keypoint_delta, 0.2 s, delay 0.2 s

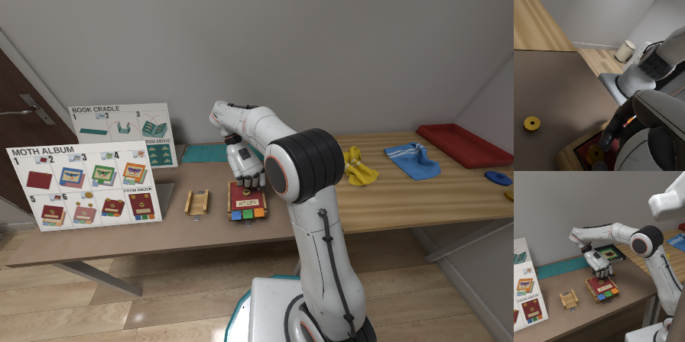R -17 539 464, 1 100 1, 57 0 -82, 5, tips 21 48 154, 25 86 155, 9 63 91, -15 61 80, -31 59 73. Base. Camera 594, 0 70 71, 100 0 0

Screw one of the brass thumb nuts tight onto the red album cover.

R506500504491500511506500488t504490502i498509502m500498515r500497512l501497511 B500500500
